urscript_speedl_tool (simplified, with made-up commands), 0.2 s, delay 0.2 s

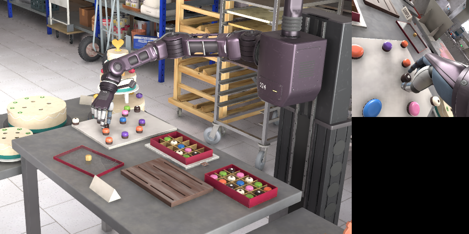R -225 797 1916, 0 100 0, -33 0 -94, 19, tips 13 17 105, 13 61 106, 5 36 62, -8 34 55, -18 33 50. Base. Camera 828, 1 37 93, 100 -3 0

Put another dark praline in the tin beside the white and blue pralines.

speedl(in_tool([0.000, 0.000, 0.000, 0.00, 0.00, 0.00]), a=5)
rq_move(232)
set_thumb([0.000, -0.023, 0.000])
set_index([0.000, 0.000, 0.000])
set_middle([0.000, 0.000, 0.000])
set_ring([0.000, 0.000, 0.000])
set_little([0.000, 0.000, 0.000])
set_base([0.000, 0.000, 0.00])
